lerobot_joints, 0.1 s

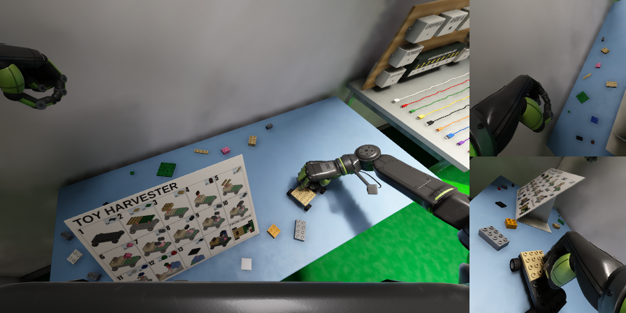R joints 38 56 -61 76 129 -67 -96, 397 -245 803, -9 33 -94, 2 94 33, 0, tips 21 44 81, 16 53 126, 6 43 74, -10 40 66, -23 38 59. L joints 105 85 -74 118 92 -83 24, 403 359 1173, -1 -1 -100, -99 17 1, 0, tips 17 -40 106, 19 -51 107, 6 -44 68, -10 -41 60, -22 -41 54. Torso joints 456. Base. Head 0 54. Camera 95 0 1416, 59 0 -81, 0 -100 0
{"right_j1.pos": 37.7, "right_j2.pos": 55.9, "right_j3.pos": -61.2, "right_j4.pos": 76.2, "right_j5.pos": 128.7, "right_j6.pos": -67.2, "right_j7.pos": -96.1, "right_grip.pos": 0, "right_thumb_x.pos": 21.1, "right_thumb_y.pos": 44.0, "right_thumb_z.pos": 80.5, "right_index_x.pos": 16.4, "right_index_y.pos": 52.6, "right_index_z.pos": 125.9, "right_middle_x.pos": 6.4, "right_middle_y.pos": 43.3, "right_middle_z.pos": 74.2, "right_ring_x.pos": -9.8, "right_ring_y.pos": 40.1, "right_ring_z.pos": 66.2, "right_little_x.pos": -22.7, "right_little_y.pos": 38.3, "right_little_z.pos": 59.3, "left_j1.pos": 105.4, "left_j2.pos": 84.9, "left_j3.pos": -74.1, "left_j4.pos": 117.6, "left_j5.pos": 91.6, "left_j6.pos": -83.2, "left_j7.pos": 24.4, "left_grip.pos": 0, "left_thumb_x.pos": 17.4, "left_thumb_y.pos": -39.5, "left_thumb_z.pos": 105.6, "left_index_x.pos": 19.4, "left_index_y.pos": -51.2, "left_index_z.pos": 107.3, "left_middle_x.pos": 6.4, "left_middle_y.pos": -44.1, "left_middle_z.pos": 67.7, "left_ring_x.pos": -10.0, "left_ring_y.pos": -41.5, "left_ring_z.pos": 60.1, "left_little_x.pos": -21.6, "left_little_y.pos": -40.6, "left_little_z.pos": 54.4, "t1.pos": 456.3, "forward.pos": 0.0, "left.pos": 0.0, "turn_left.pos": 0.0, "pan.pos": 0.0, "tilt.pos": 54.0}

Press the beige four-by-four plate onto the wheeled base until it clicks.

{"right_j1.pos": 37.1, "right_j2.pos": 58.0, "right_j3.pos": -60.5, "right_j4.pos": 78.6, "right_j5.pos": 129.2, "right_j6.pos": -67.2, "right_j7.pos": -95.6, "right_grip.pos": 0, "right_thumb_x.pos": 21.0, "right_thumb_y.pos": 43.9, "right_thumb_z.pos": 80.8, "right_index_x.pos": 15.9, "right_index_y.pos": 52.9, "right_index_z.pos": 125.3, "right_middle_x.pos": 6.4, "right_middle_y.pos": 43.3, "right_middle_z.pos": 74.1, "right_ring_x.pos": -9.8, "right_ring_y.pos": 40.1, "right_ring_z.pos": 66.1, "right_little_x.pos": -22.7, "right_little_y.pos": 38.4, "right_little_z.pos": 59.2, "left_j1.pos": 105.4, "left_j2.pos": 85.0, "left_j3.pos": -74.1, "left_j4.pos": 117.7, "left_j5.pos": 91.6, "left_j6.pos": -83.2, "left_j7.pos": 24.4, "left_grip.pos": 0, "left_thumb_x.pos": 17.4, "left_thumb_y.pos": -40.9, "left_thumb_z.pos": 104.7, "left_index_x.pos": 20.3, "left_index_y.pos": -50.1, "left_index_z.pos": 106.8, "left_middle_x.pos": 6.4, "left_middle_y.pos": -43.9, "left_middle_z.pos": 67.5, "left_ring_x.pos": -10.0, "left_ring_y.pos": -41.5, "left_ring_z.pos": 60.1, "left_little_x.pos": -21.3, "left_little_y.pos": -40.6, "left_little_z.pos": 54.4, "t1.pos": 456.4, "forward.pos": -0.1, "left.pos": 0.1, "turn_left.pos": 0.0, "pan.pos": 0.1, "tilt.pos": 54.0}
